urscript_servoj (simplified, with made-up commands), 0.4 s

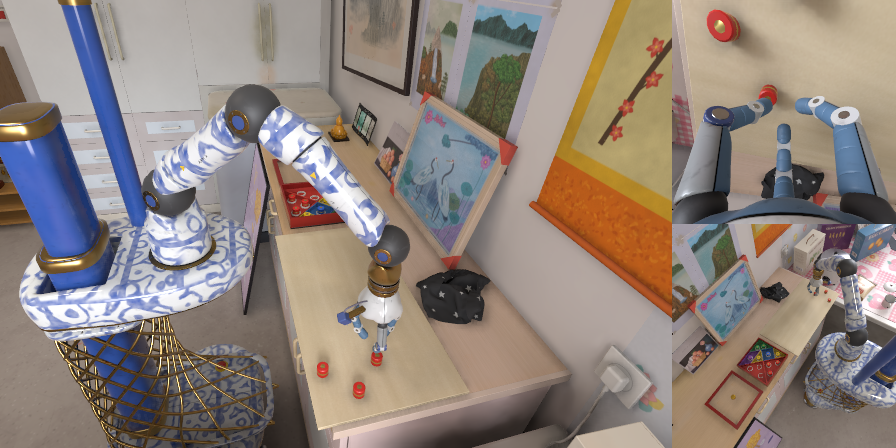R joints 41 43 2 90 -1 48 -118, 463 -325 62, 0 1 -100, 17 98 1, 31, tips 0 -24 147, 21 12 147, -20 12 147. Torso joints 523. Base. Camera 223 -821 723, 22 79 -56, 97 -25 4
servoj([0.7099, 0.7478, 0.0382, 1.5662, -0.0229, 0.8319, -2.0613])
rq_move(199)
set_thumb([0.000, -0.024, 0.147])
set_index([0.021, 0.012, 0.147])
set_middle([-0.020, 0.012, 0.147])
set_torso([0.523])
set_base([0.000, 0.000, 0.0000])

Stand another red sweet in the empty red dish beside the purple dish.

servoj([0.7457, 0.7925, 0.0447, 1.4961, -0.0258, 0.8500, -2.1033])
rq_move(200)
set_thumb([0.000, -0.024, 0.146])
set_index([0.020, 0.011, 0.147])
set_middle([-0.020, 0.011, 0.147])
set_base([0.000, 0.000, -0.0001])
